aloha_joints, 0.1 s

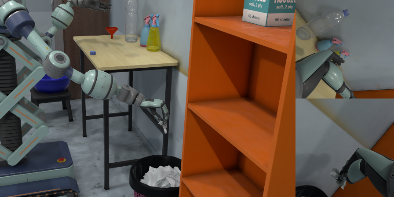R joints 34 38 -39 46 -24 -20 86, 684 -534 589, 42 -21 -88, 80 -37 47, 0, tips 15 39 125, 21 49 125, 4 48 126, -12 47 122. L joints 27 15 16 115 70 -78 80, 565 208 1033, 18 -98 13, -93 -12 35, 96, tips 15 12 123, 21 -106 124, 4 -106 125, -13 -107 122. Torso joints 285. Camera 82 -1925 1265, 33 88 -35, 94 -34 3
[0.474, 0.266, 0.288, 2.007, 1.228, -1.353, 1.403, 1.00, 0.015, 0.012, 0.123, 0.021, -0.106, 0.124, 0.004, -0.106, 0.125, -0.013, -0.107, 0.122, 0.597, 0.658, -0.684, 0.805, -0.424, -0.347, 1.504, 0.00, 0.015, 0.039, 0.125, 0.021, 0.049, 0.125, 0.004, 0.048, 0.126, -0.012, 0.047, 0.122, 0.285]

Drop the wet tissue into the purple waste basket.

[0.471, 0.265, 0.290, 2.004, 1.230, -1.352, 1.397, 1.00, 0.015, 0.012, 0.123, 0.021, -0.106, 0.124, 0.004, -0.106, 0.125, -0.013, -0.107, 0.122, 0.600, 0.650, -0.681, 0.788, -0.443, -0.338, 1.517, 0.00, 0.020, 0.078, 0.103, 0.018, 0.026, 0.113, 0.005, 0.036, 0.118, -0.012, 0.047, 0.122, 0.261]
